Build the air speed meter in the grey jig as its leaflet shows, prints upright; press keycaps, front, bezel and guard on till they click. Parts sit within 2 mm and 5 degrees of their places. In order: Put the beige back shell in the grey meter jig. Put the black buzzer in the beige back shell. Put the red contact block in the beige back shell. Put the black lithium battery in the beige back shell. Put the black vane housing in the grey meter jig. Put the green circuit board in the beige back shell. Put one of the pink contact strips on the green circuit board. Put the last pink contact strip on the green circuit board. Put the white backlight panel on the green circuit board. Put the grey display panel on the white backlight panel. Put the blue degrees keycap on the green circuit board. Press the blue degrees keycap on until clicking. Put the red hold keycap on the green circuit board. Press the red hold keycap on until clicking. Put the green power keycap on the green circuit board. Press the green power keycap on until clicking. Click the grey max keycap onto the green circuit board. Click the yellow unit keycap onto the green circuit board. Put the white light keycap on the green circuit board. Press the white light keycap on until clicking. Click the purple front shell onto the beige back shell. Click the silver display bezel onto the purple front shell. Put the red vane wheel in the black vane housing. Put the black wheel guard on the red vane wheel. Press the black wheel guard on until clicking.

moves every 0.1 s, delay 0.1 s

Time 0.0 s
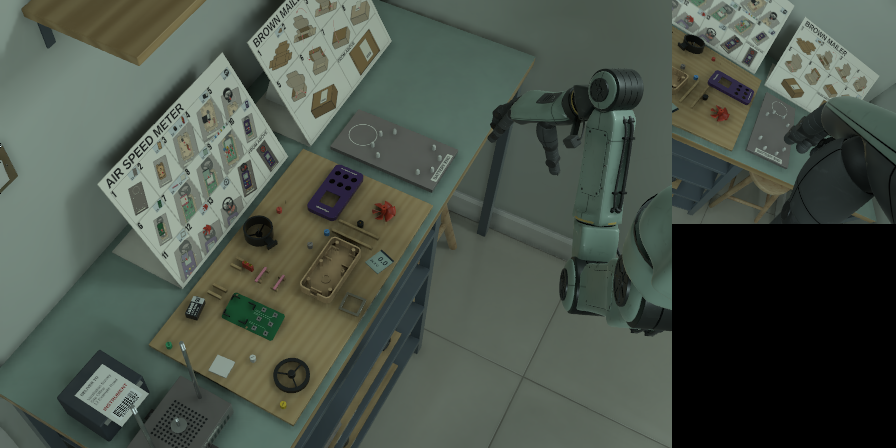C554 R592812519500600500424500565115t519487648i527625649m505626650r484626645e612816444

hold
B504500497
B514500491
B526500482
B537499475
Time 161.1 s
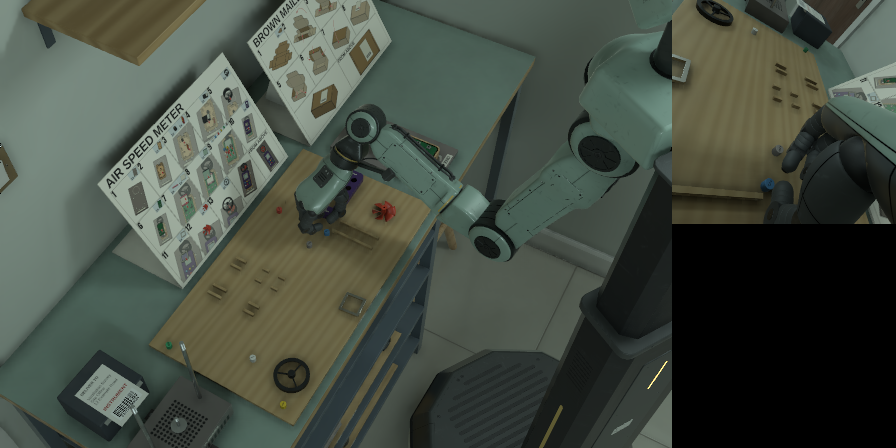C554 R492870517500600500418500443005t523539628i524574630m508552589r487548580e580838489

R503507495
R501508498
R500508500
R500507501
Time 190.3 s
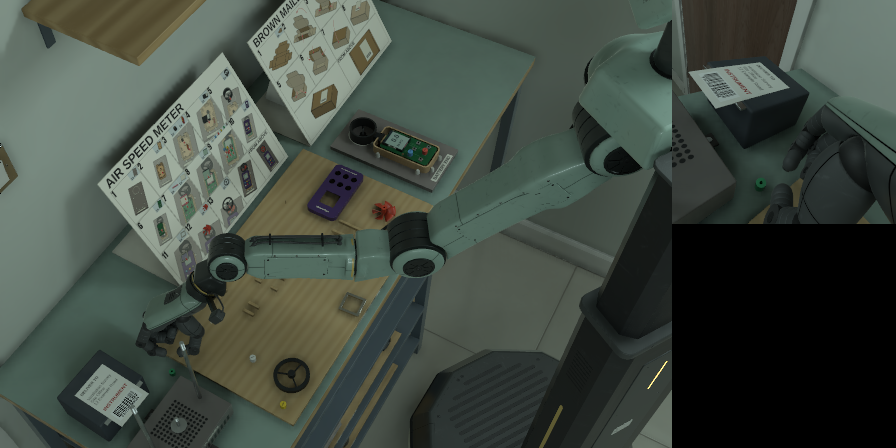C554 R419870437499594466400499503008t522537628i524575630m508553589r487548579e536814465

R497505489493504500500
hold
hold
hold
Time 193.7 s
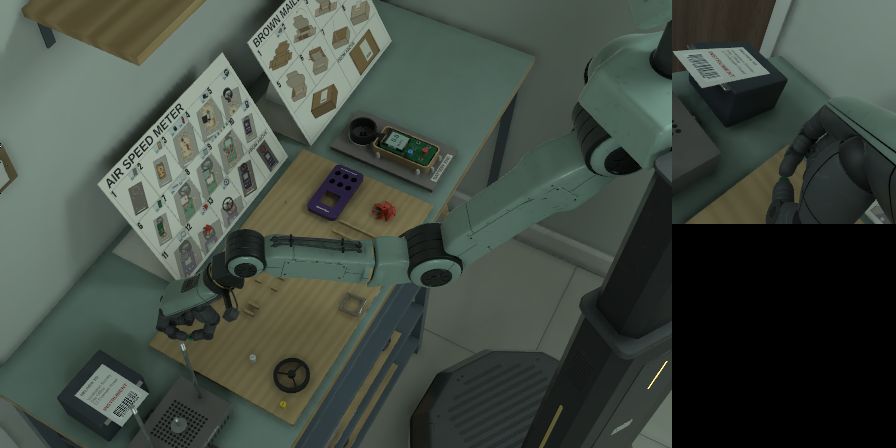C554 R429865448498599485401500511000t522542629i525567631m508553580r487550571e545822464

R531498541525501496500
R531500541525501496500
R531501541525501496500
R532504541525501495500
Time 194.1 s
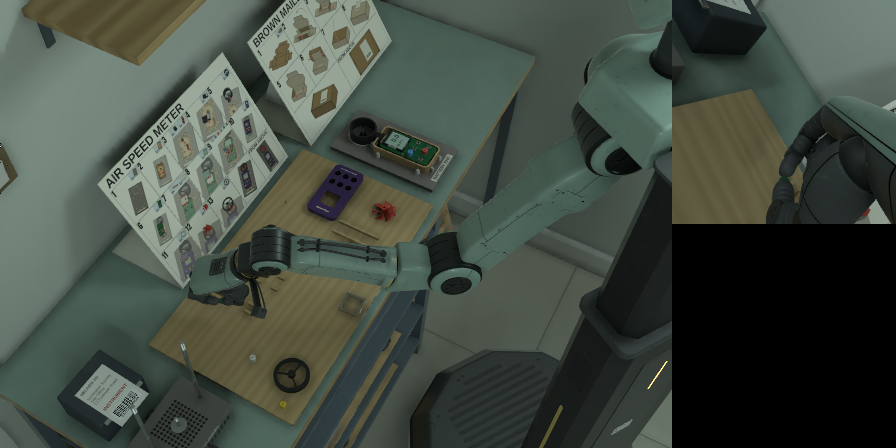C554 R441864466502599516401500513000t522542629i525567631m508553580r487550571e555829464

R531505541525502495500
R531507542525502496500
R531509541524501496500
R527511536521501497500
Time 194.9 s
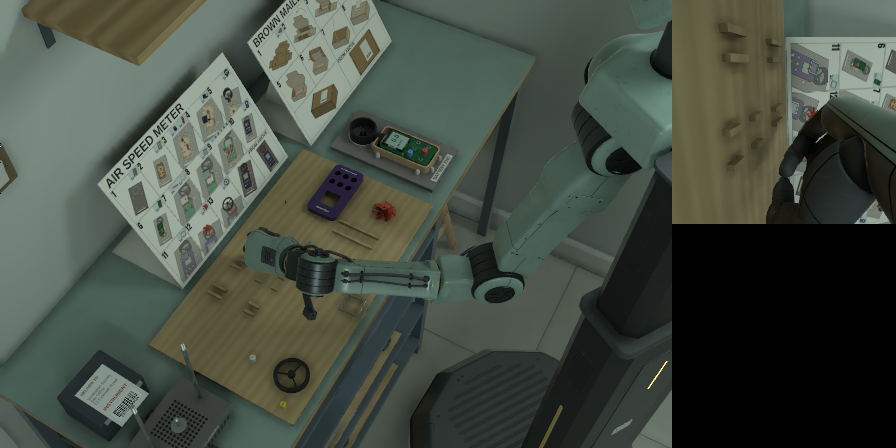C554 R467870502512567573401500517000t522542629i525567631m508553580r487550571e575838465

hold
R500500500
hold
hold
R500503500
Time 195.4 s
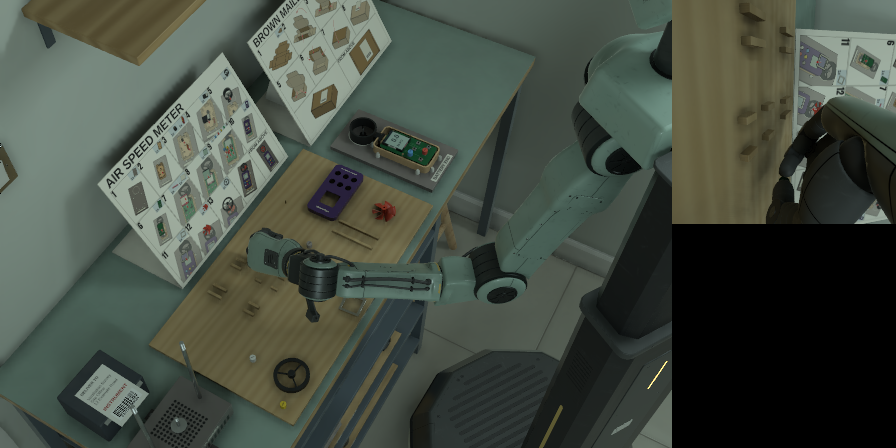C554 R468871503513564575401500517000t522542629i525567631m508553580r487550571e576839465

R500506500
R500507500
R500506500
R500504500
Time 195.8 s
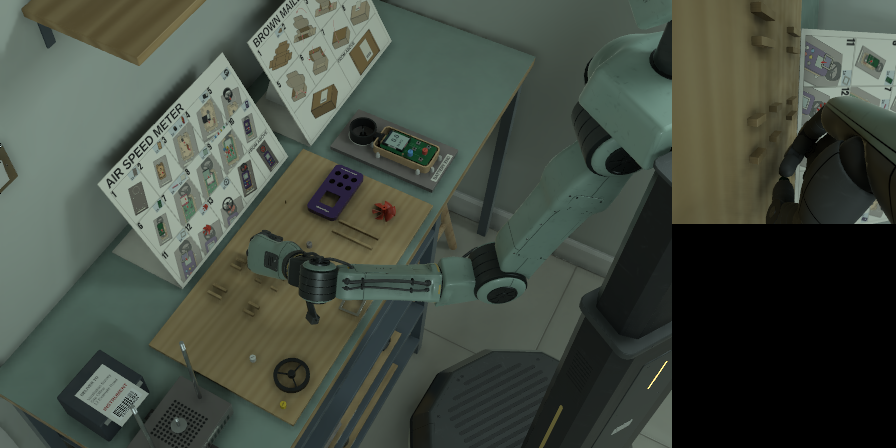C554 R468873503513564576401500517000t522542629i525567631m508553580r487550571e576839465

R500502500
hold
hold
Rt501503499i500498499
Rt500501500i500499500
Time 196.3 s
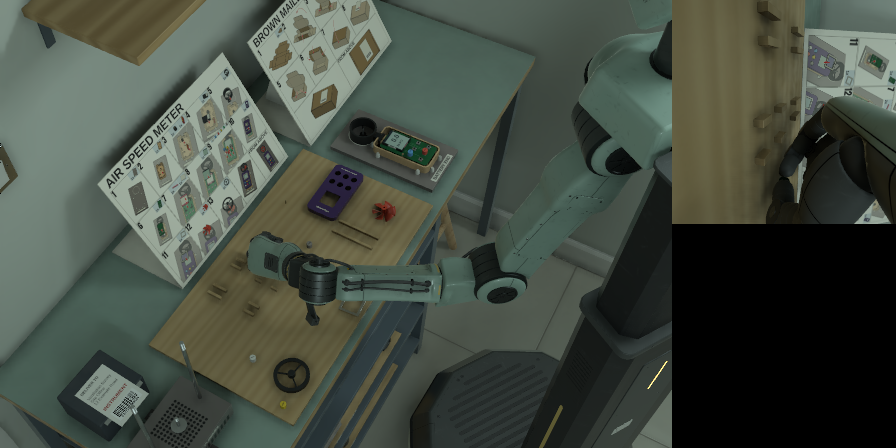C554 R468875503513564575401500517000t522542629i525567631m508553580r487550571e576839465

Rt500499500i500501500
hold
Rt500498500i500502500
Rt500496500i499505500m500499504r500499504
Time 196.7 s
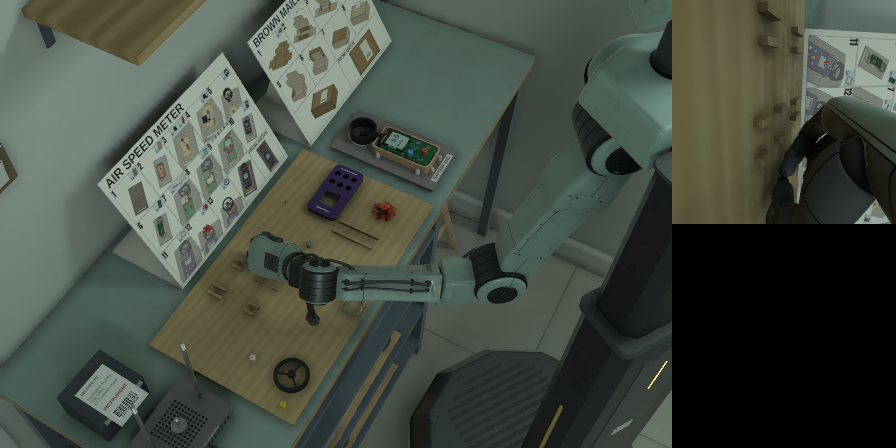C554 R468875503513564575401500517000t522541629i525568631m508553580r487550571e576839465

Rt500494499i499508499m500499506r500499506
Rm500500507r500499506
Rt500499500r500500504
Rm500500503r500500503
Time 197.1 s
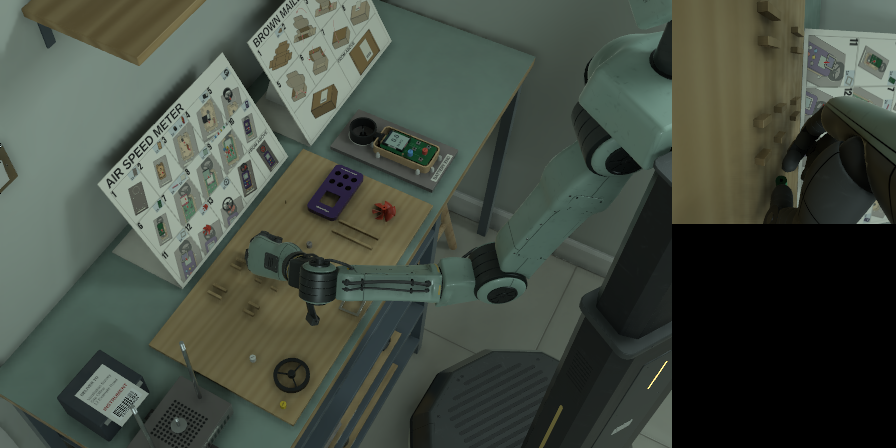C554 R468875503513564575401500517009t522536628i524575630m508552586r487548577e576839465

hold
R501496502498500501500
R501492503494500501500
R501492504485500502500
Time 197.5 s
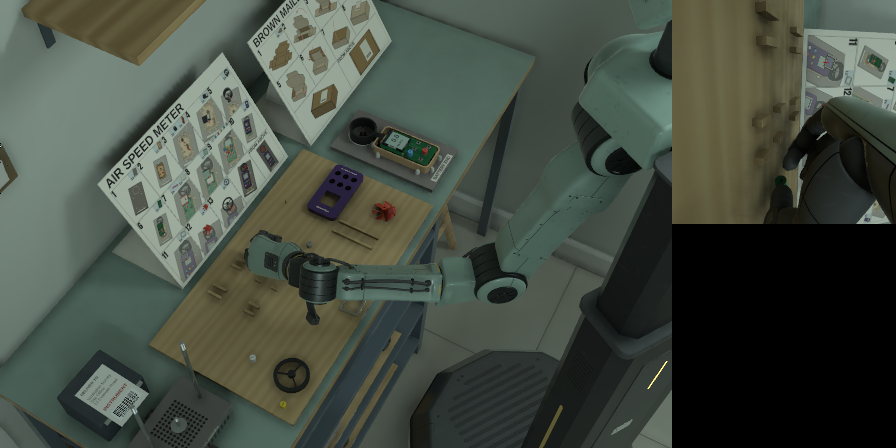C554 R468874503513565575401500517009t522537629i524576630m508552589r487548580e577839466

R501492504475501504500
R501493504471501505500
R501495503470500505500
R501497503470500505500
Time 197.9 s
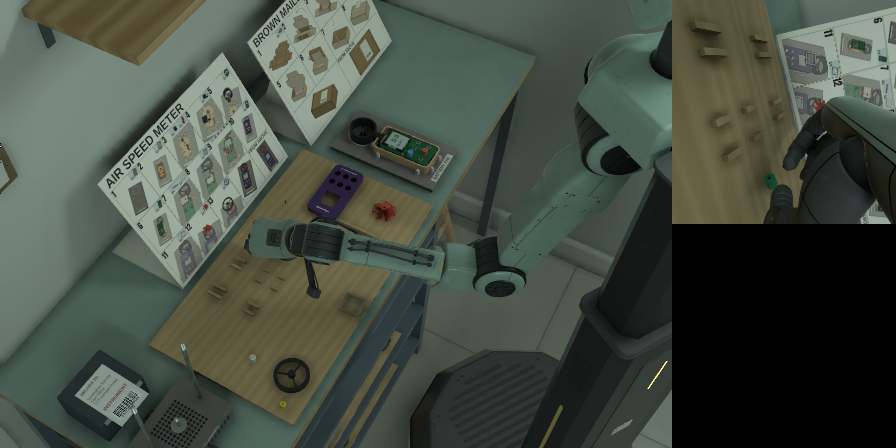C554 R468871504509586550402500517009t522537629i524576630m508552589r487548580e577839470

R500498504470500505500
R501499504470500505500
R501500505470500505500
R501502505470501505500
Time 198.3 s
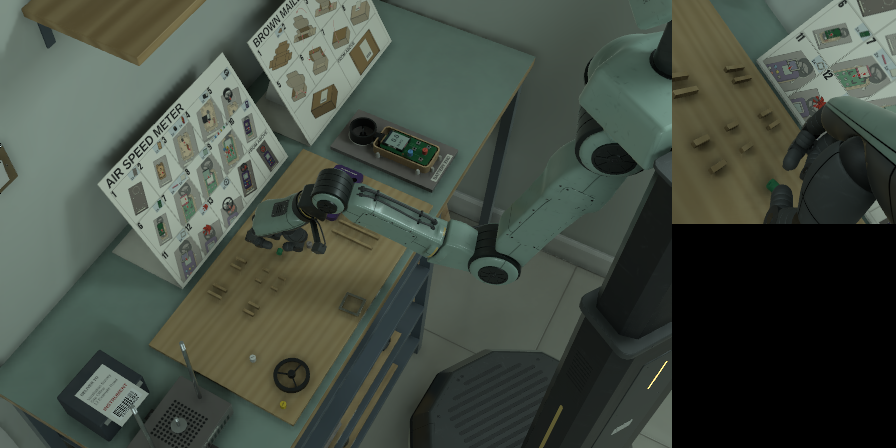C554 R468871503501600506401500517009t522537629i524576630m508552589r487548580e577839477

R502505508470501505500
R504508513470500505500
R504509515473500505500
R503507512479501503500
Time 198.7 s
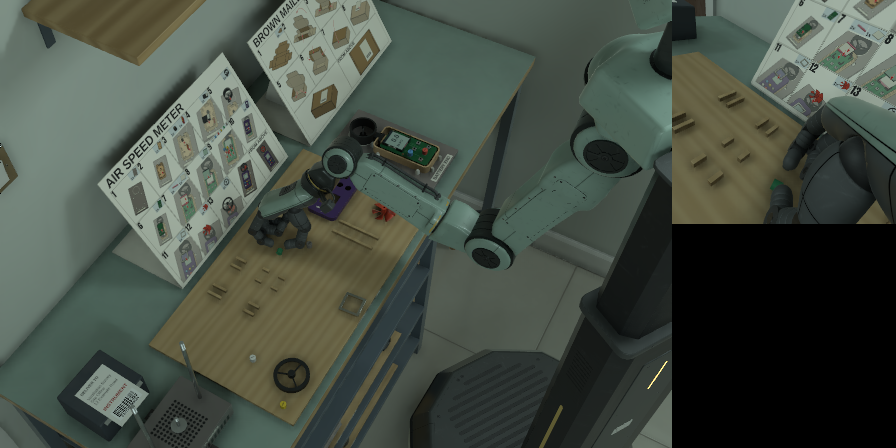C554 R469872505494592462401500516009t522537629i524576630m508552589r487548580e577837486

R502504508487501502500
hold
hold
hold
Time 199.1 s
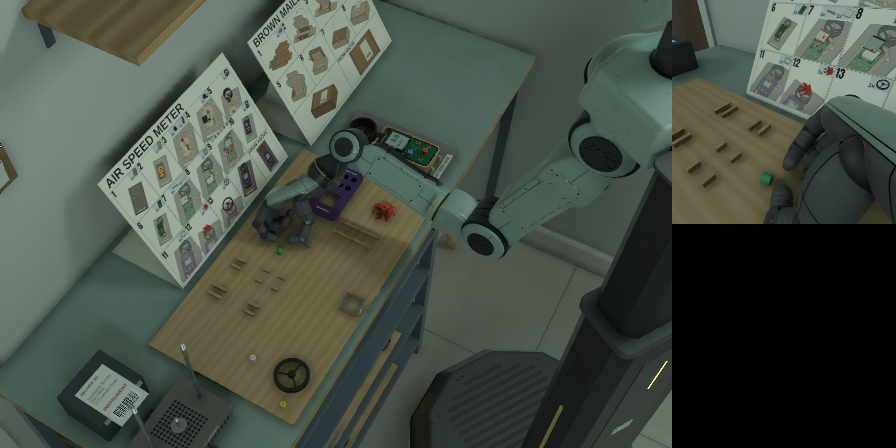C554 R469874508490582443401500517009t522537629i524576630m508552589r487548580e576836490

hold
R499500495500503500500
R497500490500505500500
R497502490500504500500
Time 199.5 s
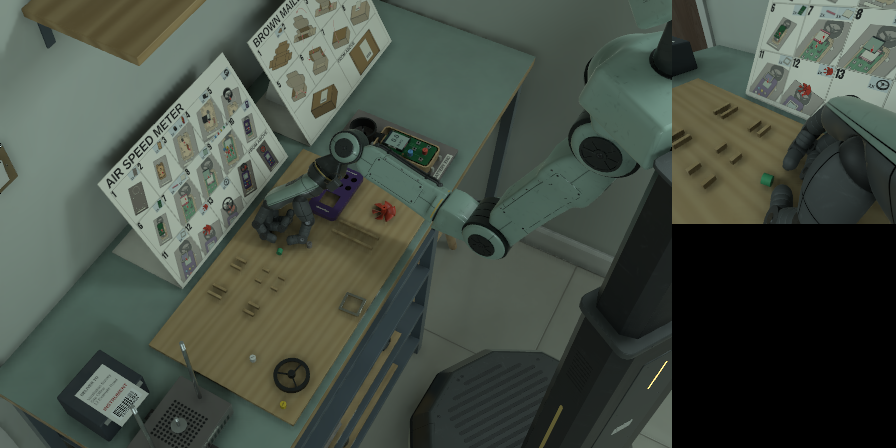C554 R469874507490582444402500518009t522537629i524576630m508552589r487548580e577837489

R498503492
R498503496
R499503498
hold
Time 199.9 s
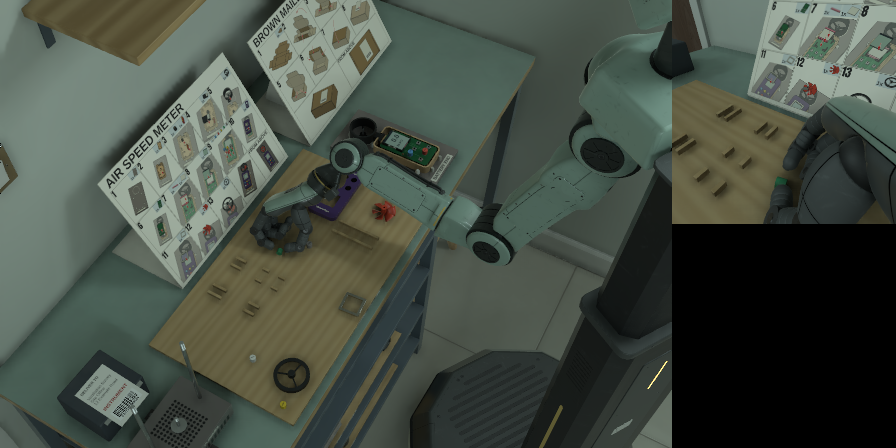C554 R468875503487582444403500522009t522537629i524576630m508552589r487548580e578838487

hold
hold
Rt500503500i500497500
Rt500504500i500495500
Rt500504500
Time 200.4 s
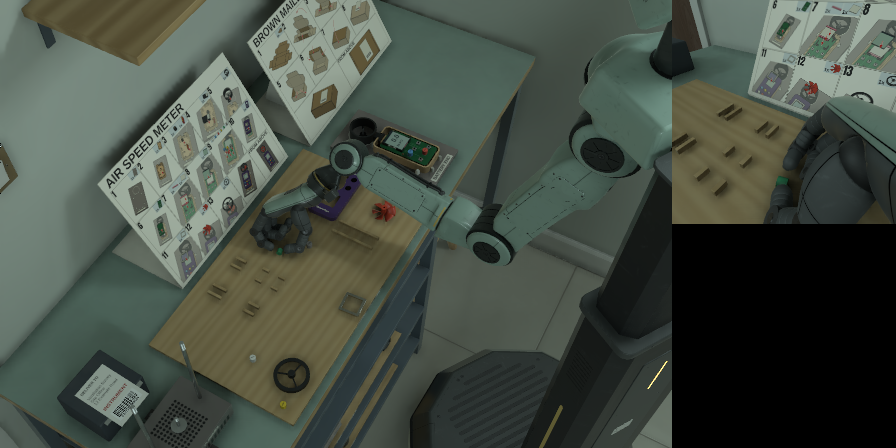C554 R468875503487582444403500522008t522537629i524576630m508552589r487548580e579838487

Ri500495500
Rt500502500i500495500
Rt500502500i500495500
Rt500503500i501495500
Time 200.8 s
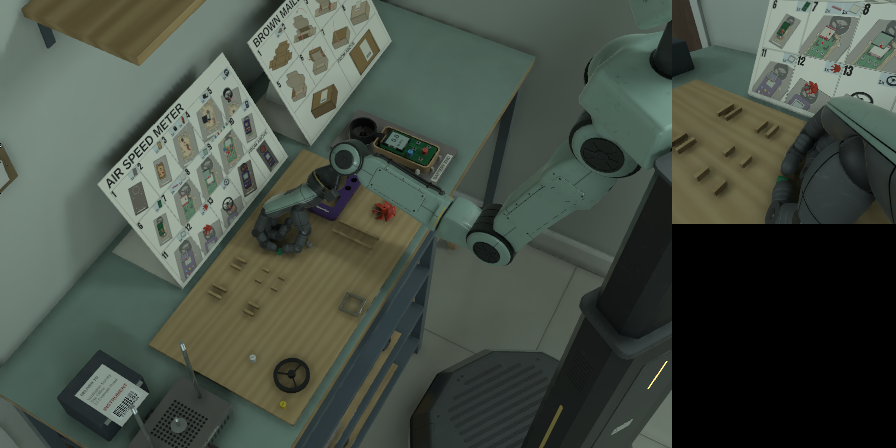C554 R468875503487582444403500522000t522541629i524569631m508552589r487548580e579838487

Rt500500499i500499500
Rt501502498i501498498m500500498r500500498
Rm500500496r500500496
R500499500t500504498i500497498
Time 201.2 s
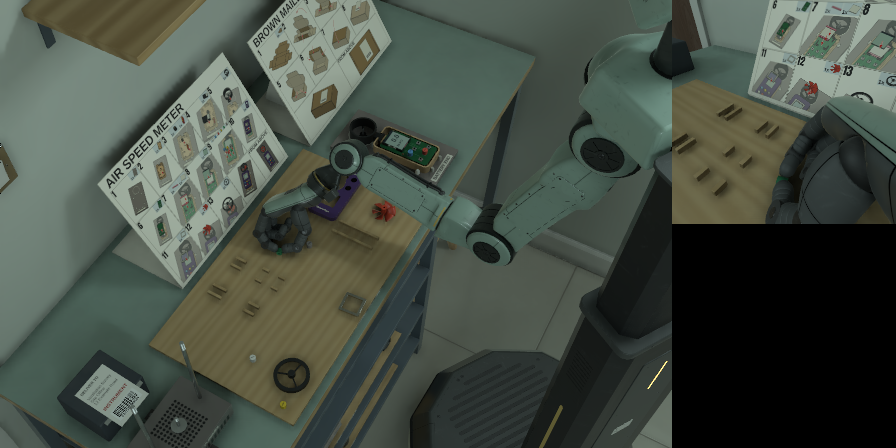C554 R468875503487582444403500522000t522541629i525567631m508552589r487549579e579838487

R500496500t500504499m500500496r500500496
R500494499504500499500m500500496r500500497
R500493498512500497500m500500496r500501497
R500493497519500496500r500501498
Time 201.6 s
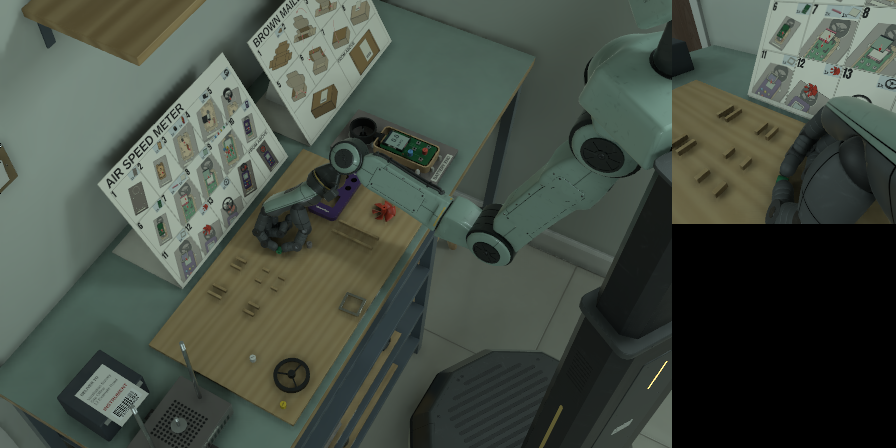C554 R468874503487582445403500522000t522542629i525567631m508552584r487549574e579838487

R499495497525500494500
R499497496528500493500
R498497496529500493500
R499499496529499493500
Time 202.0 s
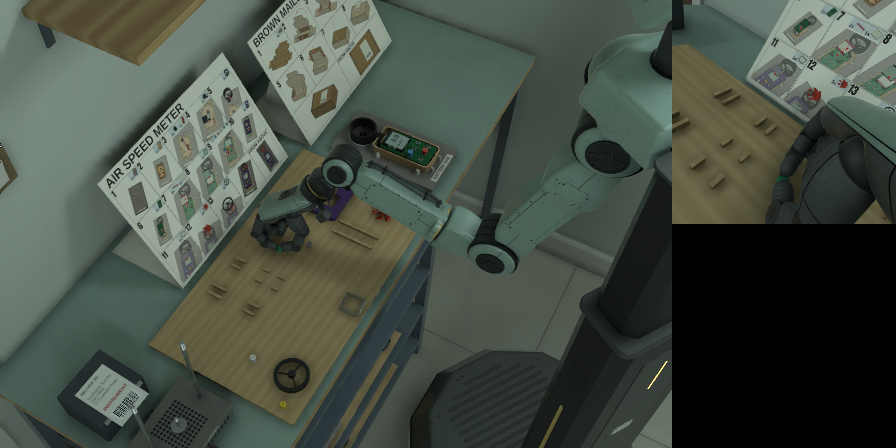C554 R468873503495598478403500523000t522542629i525567631m508552581r487550572e578839481

R499500496529499494500
R499501496529500494500
R499502496529500493500
R499503496530500493500
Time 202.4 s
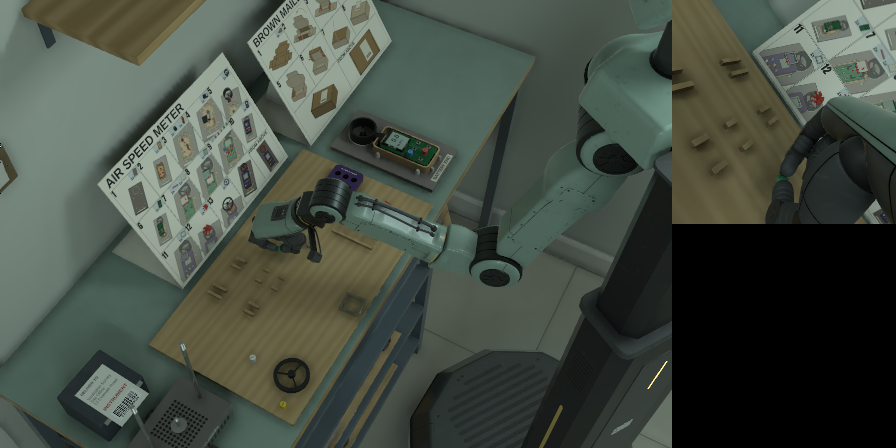C554 R468872504505597522403500523000t522542629i525567631m508552581r487550572e577839474

R499503496529499493500
R499504496527499494500
R499505496524500495500
R499505497519500496500
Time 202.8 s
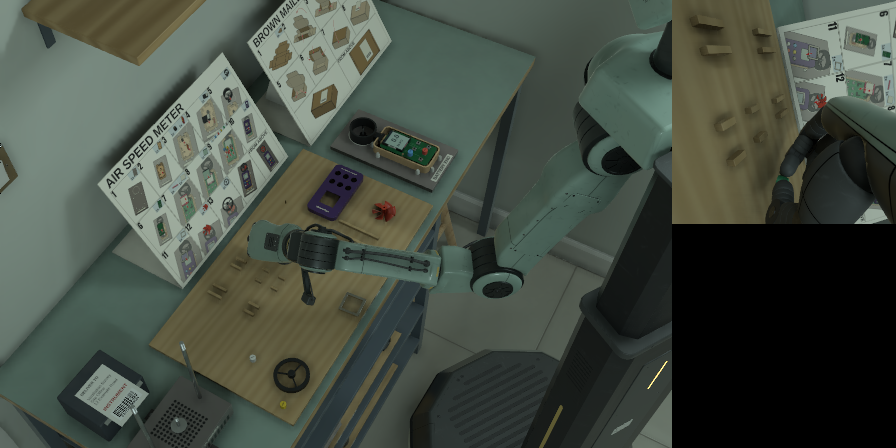C554 R468873504514578561403500523000t522542629i525567631m508552581r487550572e575838468

R499505499512499497500
R500505500
R501503500
hold
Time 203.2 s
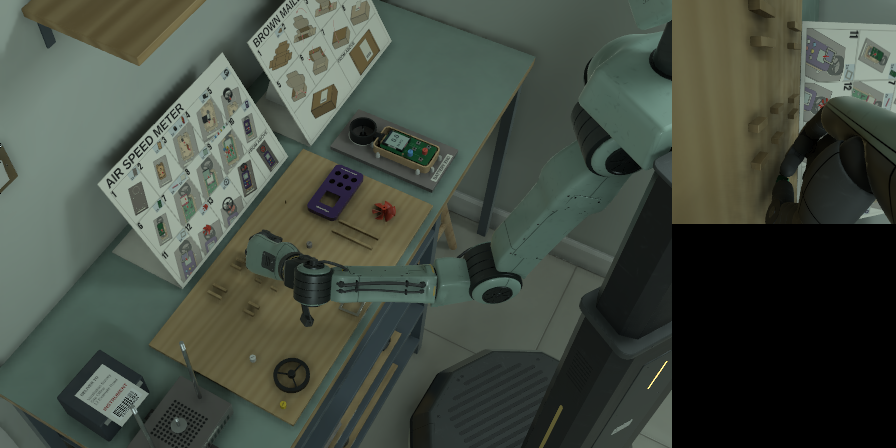C554 R468874504517564575402500522000t522542629i525567631m508552581r487550572e574838465

hold
hold
Rt500502499i500498499
Rt501500500i500499500
Rt500499500i500501500
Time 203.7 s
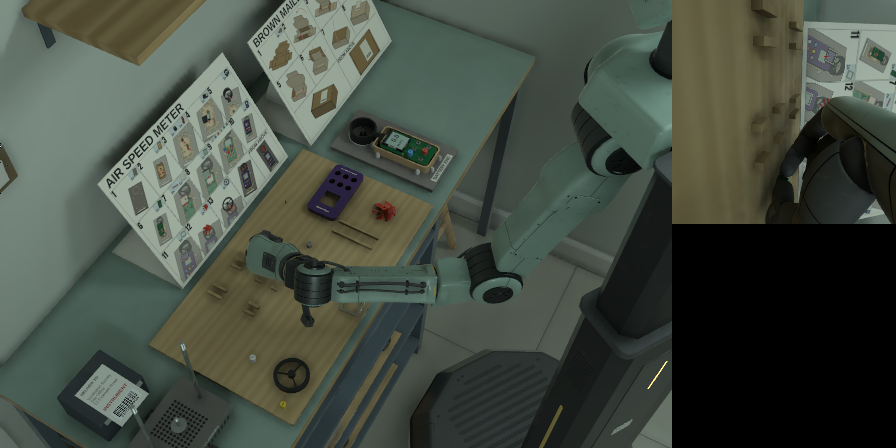C554 R468875503517564575402500522000t522542629i525567631m508552581r487550572e574838465

hold
Rt500498500i500502500
Rt500496500i499505500m500500503r500499503
Rt500495500i499508500m500500506r500499505
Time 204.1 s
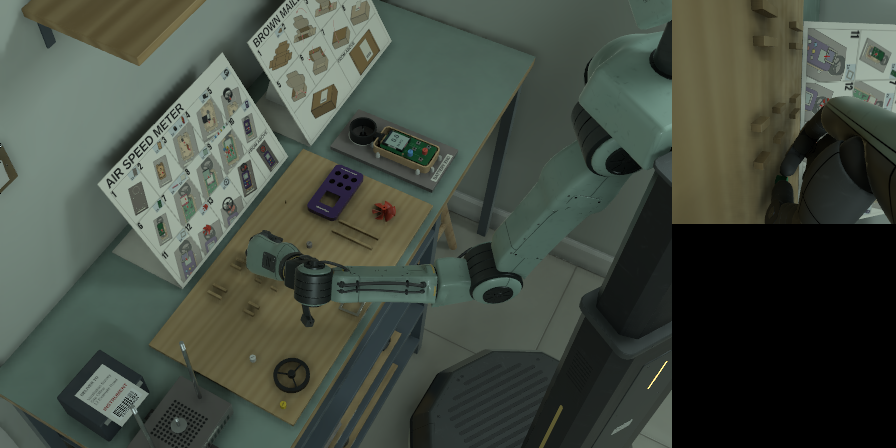C554 R468875503517564575402500522001t523541629i525569631m508552581r487550572e574838465

Ri499506500m499500506r500499506
Rt500499500m499500505
Rr500500502
R500498500499500500500r500500501
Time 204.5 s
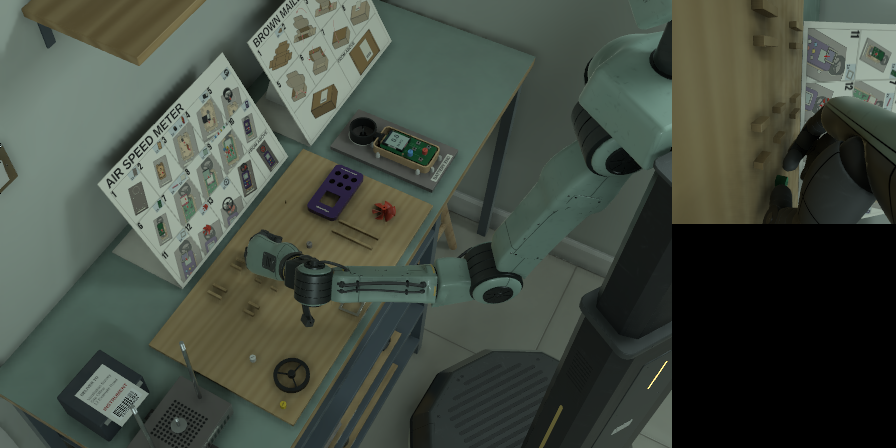C554 R468875503517564575402500522009t523536629i523576631m508552588r487548578e574838465

R500493501497500501500r500500501
R501490502491501502500
R501491503482501504500
R501487504475500506500
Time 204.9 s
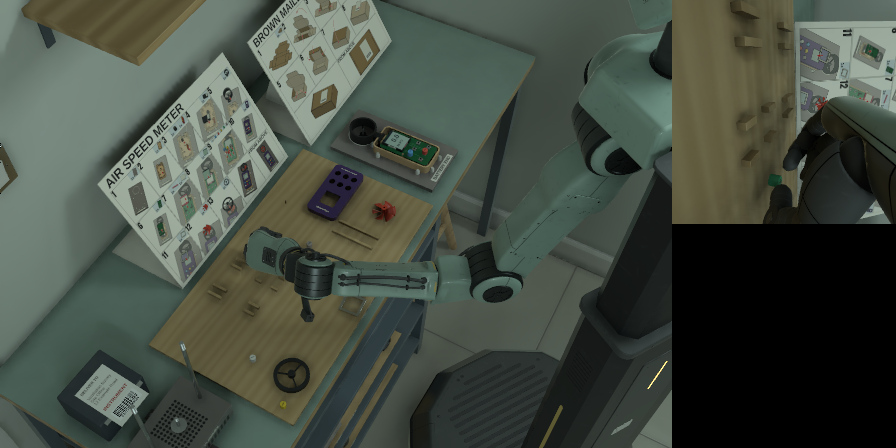C554 R468872504516570570403500523008t522537629i523576631m508552589r487548579e574838466

R501481506472500506500
R501480506471500506500
R501488506471500507500
R501496507472500507500
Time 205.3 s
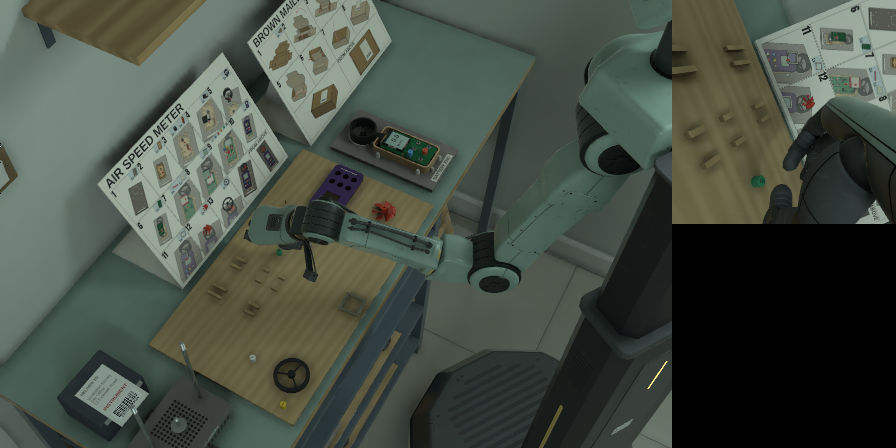C554 R468867504510590542403500522008t523537629i523576631m508552589r487548579e575838472

R501500507476500505500
R501499505483501503500
R501499502491501502500
R500500500
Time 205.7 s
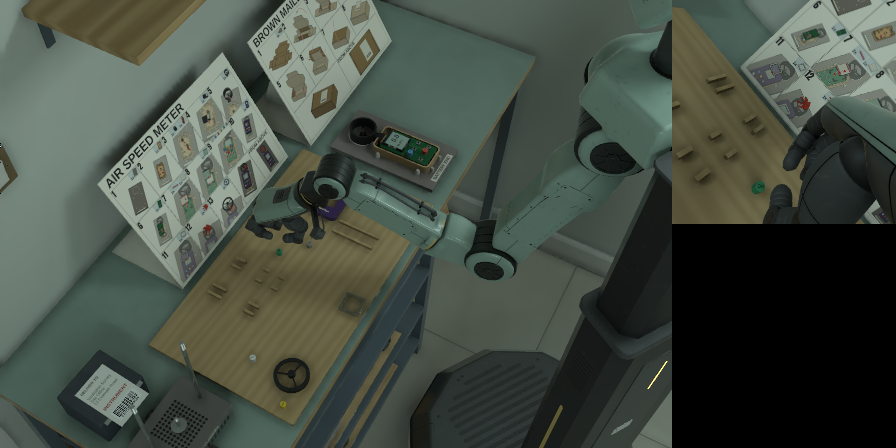C554 R468866505501600502403500522008t523537629i523576631m508552589r487548580e576838478

hold
hold
R500504500500502500500
R500507500500504500500
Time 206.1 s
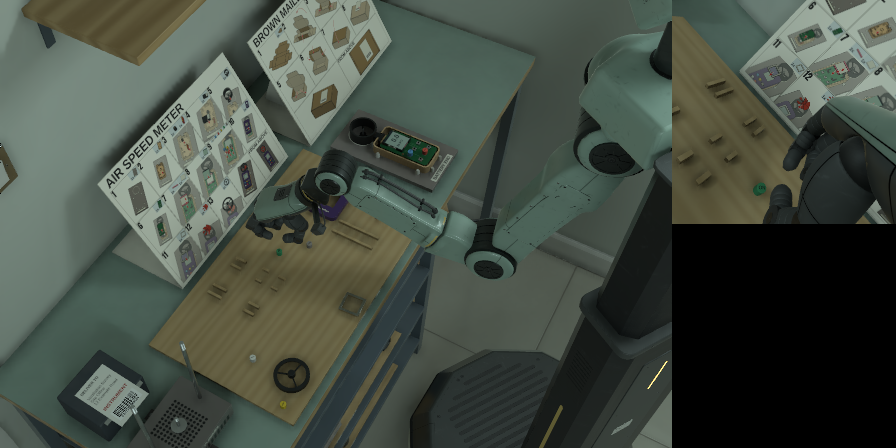C554 R468866505500600500403500523008t523537629i523576631m508552589r487548580e576838479

R500510499
R500510499500501500500
R500506500
hold
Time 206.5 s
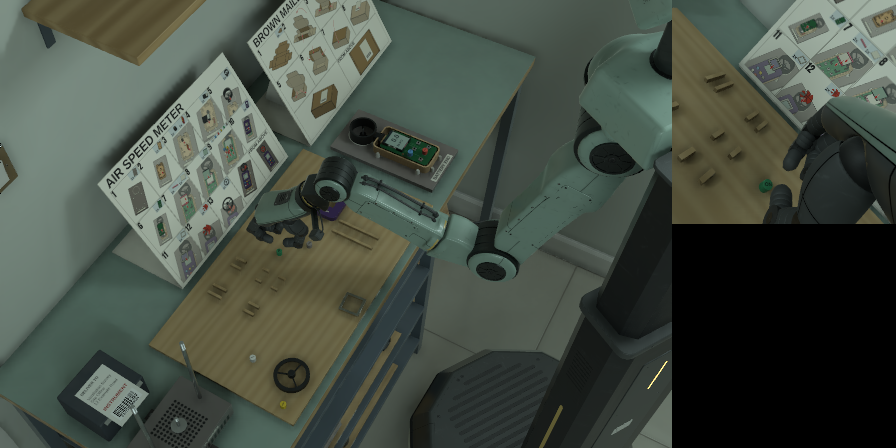C554 R468870505500600500404500526008t523537629i523576631m508552589r487548580e577839478

hold
R499503496
R498506492
R499508494
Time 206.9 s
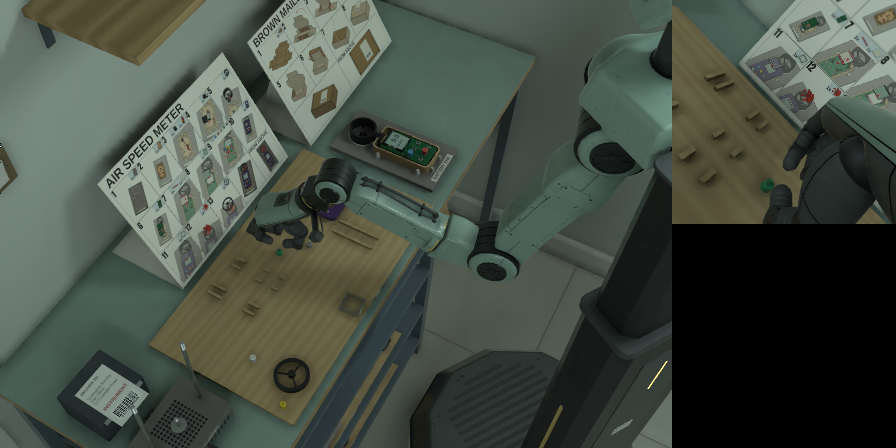C554 R468871504500600500404500526008t523537629i523576631m508552589r487548580e577839478

R500508498
R500508500500501500500
R500507500
hold
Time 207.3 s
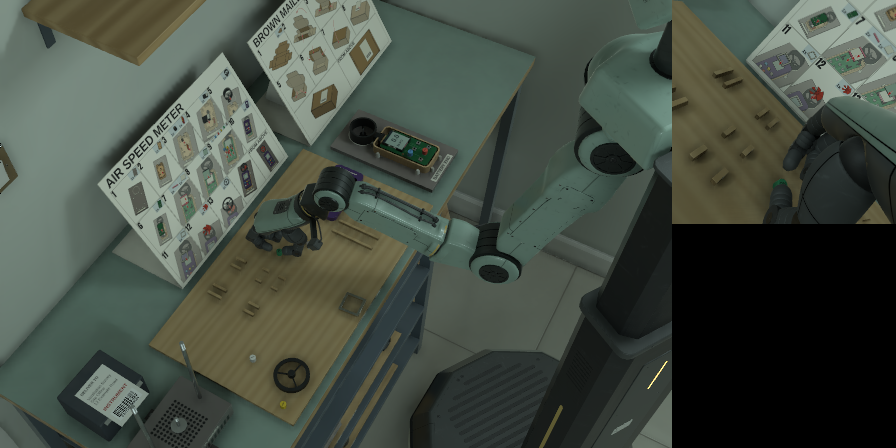C554 R468874503500600500404500527008t523537629i523576631m508552589r487548580e578839477

hold
hold
Rt500503500i501496500
Rt500504500i501495500
Ri501495500
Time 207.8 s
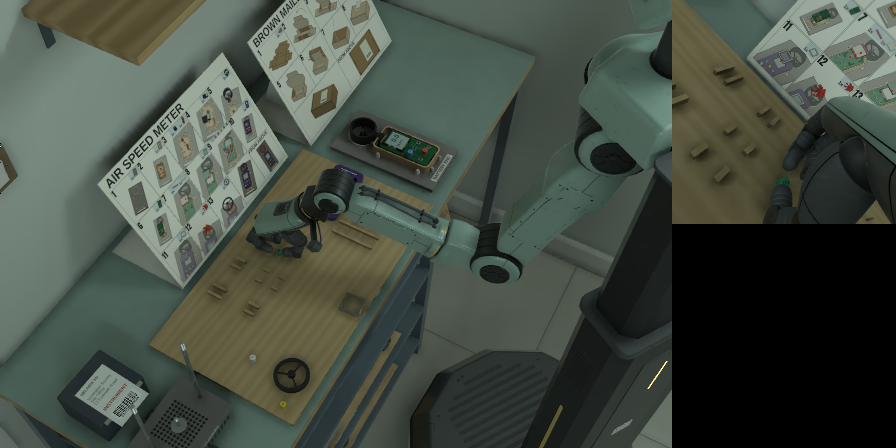C554 R468875503500600500404500527007t523537629i524576631m508552589r487548580e578839477

Ri500495500
Rt499502500i500495500
Rt499503500i500495500
Rt500504500i501494500
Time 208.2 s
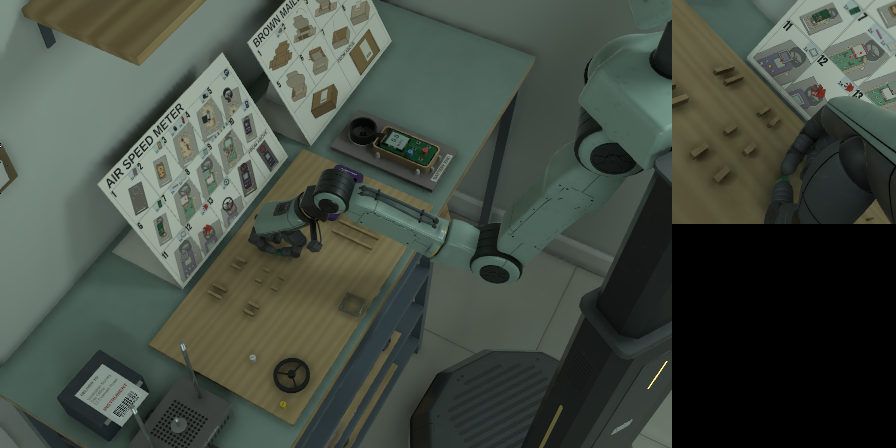C554 R468875503500600500404500527000t522541629i524569631m508552589r487548580e578839477

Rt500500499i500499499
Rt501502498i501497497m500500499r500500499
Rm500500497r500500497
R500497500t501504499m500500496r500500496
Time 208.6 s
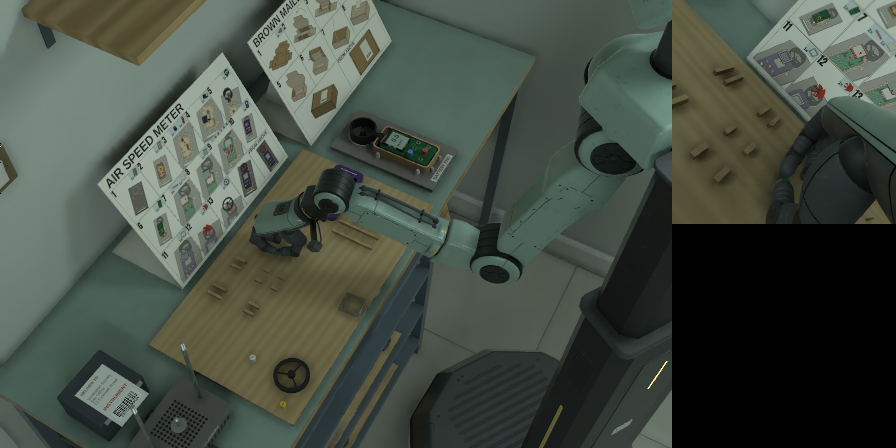C554 R468875503500600500404500527000t522541629i525567631m508552589r487548579e578839477

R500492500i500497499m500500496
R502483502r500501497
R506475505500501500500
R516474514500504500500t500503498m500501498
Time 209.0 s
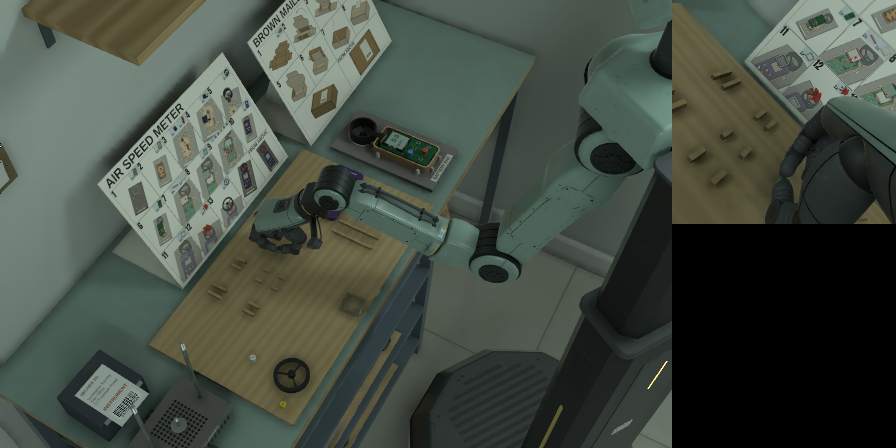C554 R468872503500600500404500527000t522541629i525567631m508552584r487548575e578839477

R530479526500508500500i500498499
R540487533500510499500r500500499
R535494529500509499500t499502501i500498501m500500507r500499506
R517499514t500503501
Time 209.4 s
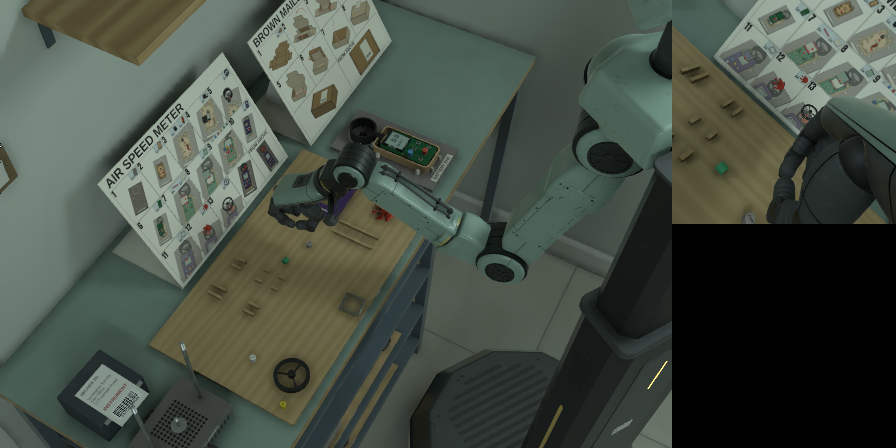C554 R480862513499600500407499537000t523545627i525564630m508553582r487549574e583840478

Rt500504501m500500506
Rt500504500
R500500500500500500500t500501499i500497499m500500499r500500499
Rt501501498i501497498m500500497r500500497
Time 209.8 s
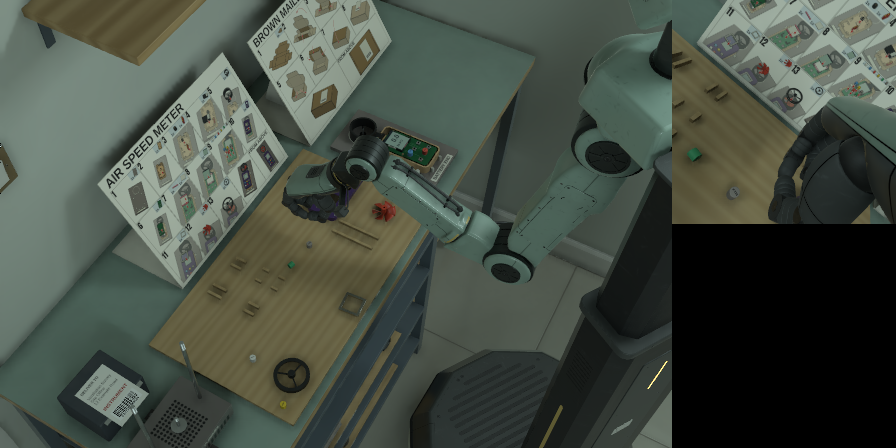C554 R484862516500600500409500541000t522548629i525563631m508552589r487548580e586841478

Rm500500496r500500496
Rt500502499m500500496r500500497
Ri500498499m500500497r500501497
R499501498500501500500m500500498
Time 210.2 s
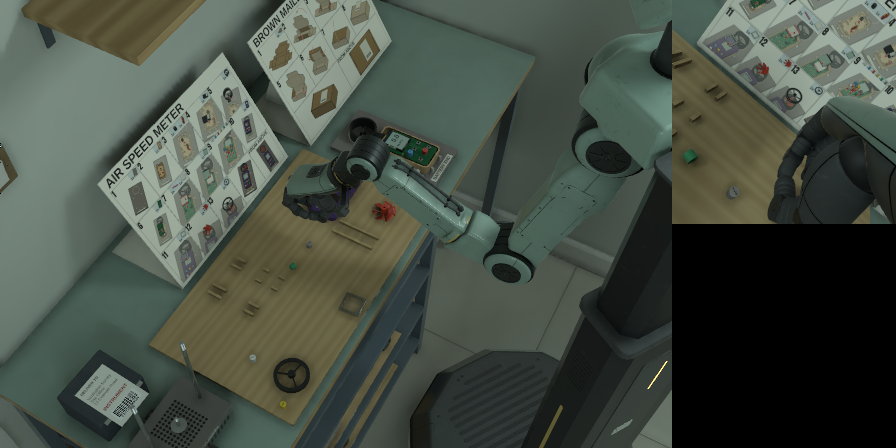C554 R484862516500600500409500541000t523547628i526562630m508553585r487548576e586841478

R496505486502506499500t500499500i499502500m500500501r500501500
R492511473504512497500t500494500i499509500m500500503r500499504
R489513467506514496500t500490500i498513500m500499504r500499505
R489513466506514496500m500499504r500499504
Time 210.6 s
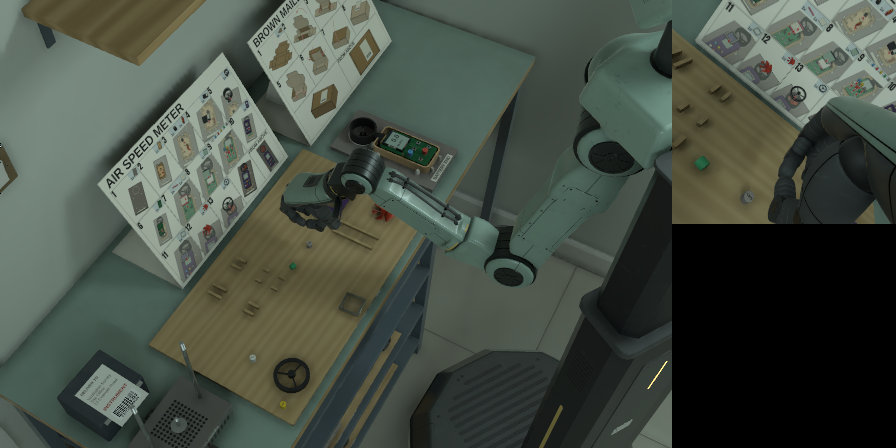C554 R483864511502600502413500549000t522545628i525565630m508552585r487549576e585841475

R489513467505514497500m500500503r500500502
R491513471505512497500
R494507482503507498500
R498502494
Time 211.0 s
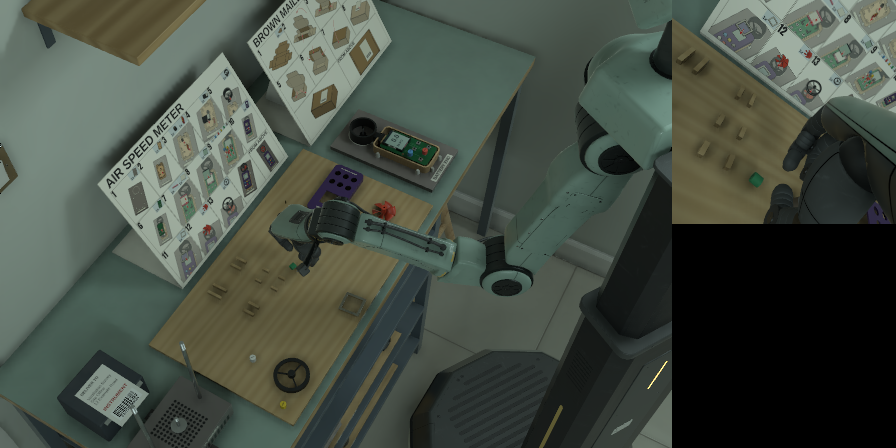C554 R478870497508599510425500566008t522537628i523576631m508552589r487548580e580840470

hold
hold
R498501499505499495500
R496503497512499489500
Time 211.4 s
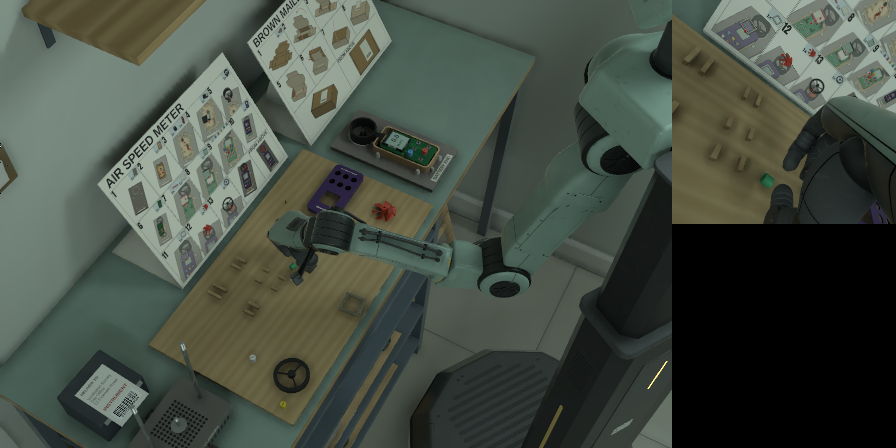C554 R478870495509599510427500568008t522537628i523576631m508552589r487548580e579840469

R494503495517500484500
R494504495520500481500
R494505495519500482500
R495506496517499485500
